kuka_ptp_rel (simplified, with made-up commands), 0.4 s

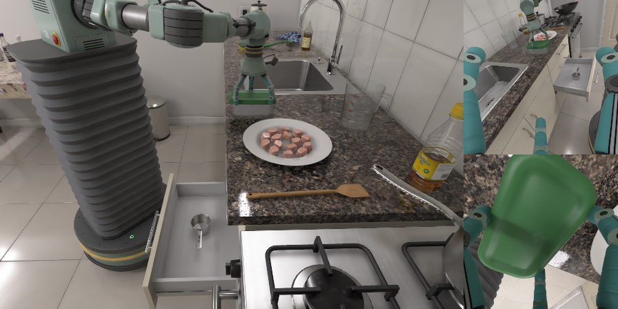R joints 59 90 -66 96 -122 99 -68, 355 -584 979, 1 -1 -100, -71 -70 0, 124, tips 0 -73 147, 61 33 147, -60 33 147. L joints 50 26 -29 90 -90 98 -161, 479 31 1153, -26 -95 -16, -95 21 24, 142, tips 0 82 147, 71 -41 147, -71 -41 147. Torso joints 432. Camera -366 -1159 1377, 59 56 -58, 69 -73 0

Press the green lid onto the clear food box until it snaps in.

R: PTP_REL {A1 -0.18, A2 -0.36, A3 -0.10, A4 -0.08, A5 -0.63, A6 0.01, A7 0.32}
R: GRIP(108.9)
R: SET_thumb({thumb_x 0.0, thumb_y 9.3, thumb_z 0.0})
R: SET_index({index_x -8.8, index_y -7.1, index_z -0.8})
R: SET_middle({middle_x 10.0, middle_y -6.7, middle_z -0.2})
L: PTP_REL {A1 0.04, A2 -0.04, A3 -0.04, A4 -0.09, A5 -0.02, A6 0.01, A7 -0.03}
